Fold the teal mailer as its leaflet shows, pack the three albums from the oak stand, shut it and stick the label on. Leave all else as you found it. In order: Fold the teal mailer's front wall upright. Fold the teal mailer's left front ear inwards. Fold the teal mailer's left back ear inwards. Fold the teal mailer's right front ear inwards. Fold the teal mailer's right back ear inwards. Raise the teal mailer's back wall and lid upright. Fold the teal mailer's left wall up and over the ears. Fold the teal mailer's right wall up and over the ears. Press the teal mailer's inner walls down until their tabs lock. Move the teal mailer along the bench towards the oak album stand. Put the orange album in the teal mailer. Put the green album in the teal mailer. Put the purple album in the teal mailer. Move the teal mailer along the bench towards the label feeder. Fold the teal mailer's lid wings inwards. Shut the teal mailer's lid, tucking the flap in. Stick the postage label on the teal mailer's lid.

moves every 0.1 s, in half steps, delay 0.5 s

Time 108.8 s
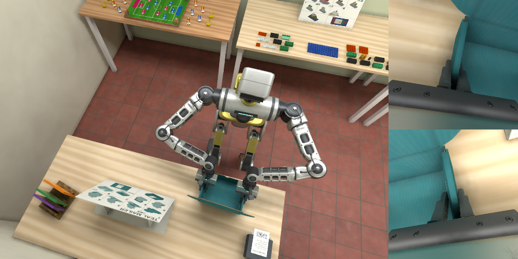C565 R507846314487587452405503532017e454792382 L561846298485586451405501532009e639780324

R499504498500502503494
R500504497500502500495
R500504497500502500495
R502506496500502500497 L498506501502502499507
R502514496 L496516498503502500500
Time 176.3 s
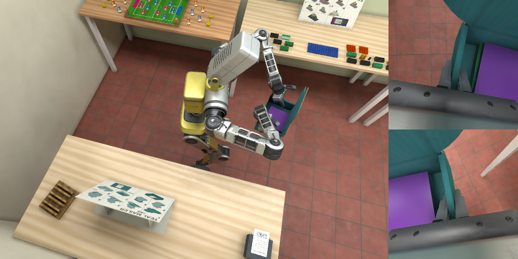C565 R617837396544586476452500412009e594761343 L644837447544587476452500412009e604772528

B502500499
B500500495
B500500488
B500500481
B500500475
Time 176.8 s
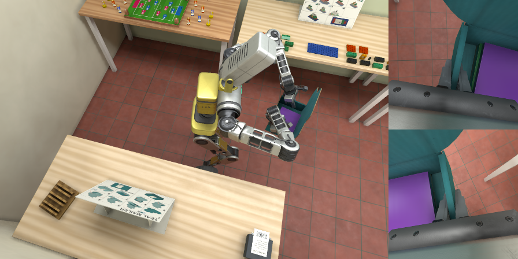C565 R629837395544587476452500412009e604761342 L657837445543587476452500412009e614772527

L500498500 B501500469
L502498499 B501500462
R499500498 B500500456
B500500451
R497498500 B500500446
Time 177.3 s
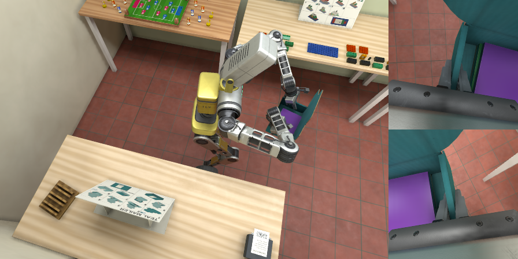C565 R628837392543586474449500414009e602761340 L658837441543587474449500414009e618772524

B500500441
B500500436
R497498500500500500500 L500498500 B500500432
B500500428
B500500425
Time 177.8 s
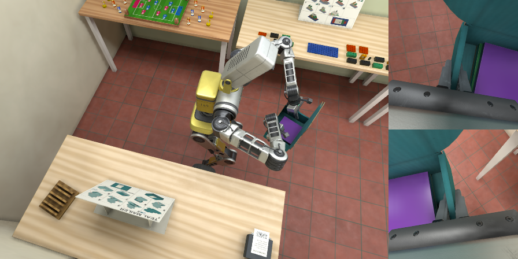C565 R620837376538586467435500424009e582761328 L657837420538587467435500424009e634772506

B500500422
B500500420
B500500418
R497500500 B500500417
B500500416
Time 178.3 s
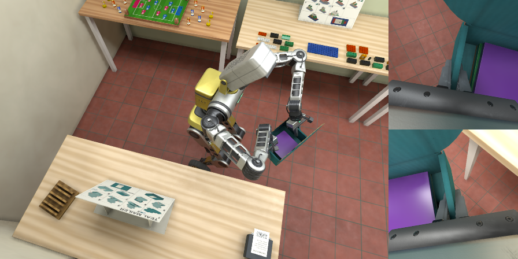C565 R604837358530586460419500441009e559761320 L651837392529587460419500441009e646772483

L500498500500500500500 B500500416
B500500416
L502498499 B500500417
B500500418
B500500420
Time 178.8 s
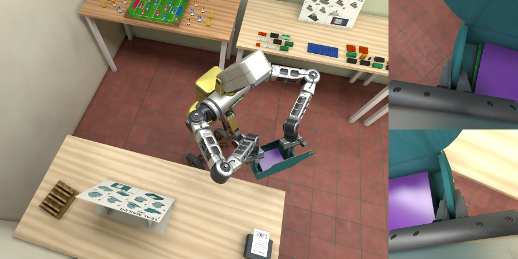C565 R575837338515586452404500471009e516761319 L630837355514587452404500471009e656772439

B500500422
B500500425
B500500429
B500500433
R501498502 B500500437
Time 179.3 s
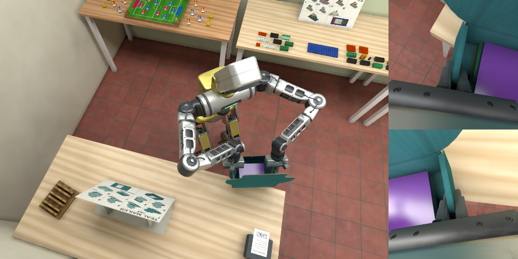C565 R542837330499587450400500503009e481761330 L600837329498587450400500503009e652772400

L503498500 B500500441
B500500446
B500500452
B500500457
B500500463
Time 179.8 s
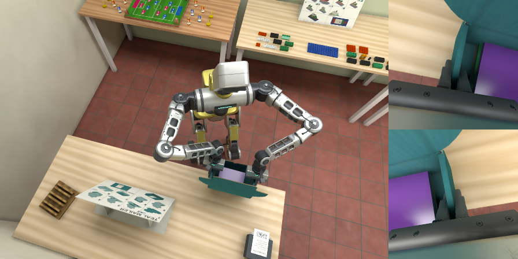C565 R516837331487587452404501528009e459761344 L572837315486587452404500528009e641772375

B500500469
L503500500 B500500476
B500500482
R503500500 L504498499 B500500489
hold
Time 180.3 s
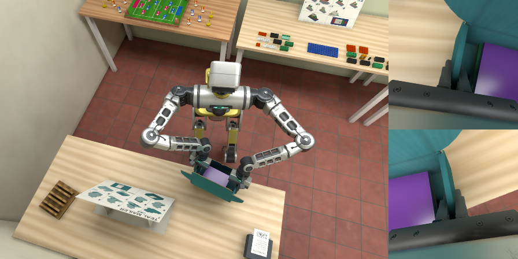C565 R495837337477587456412500547009e441761362 L546837310476587456412500547009e626772352

R500498500
R498498501501498502500
hold
hold
R498500488500494500500 L503498497500494500500
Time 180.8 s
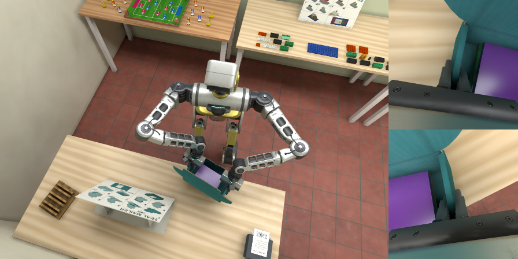C565 R489837340474587457415500553009e437761368 L537837309473587458415500553009e621772347

R495502475500488500500 L506500495500488500500
R493508462500482500500 L507508492498482501500
R491514454500480500500 L508514491498480501500
R492522449500478500500 L510520490500478500500
R492526449500478500500 L509526492498478501500
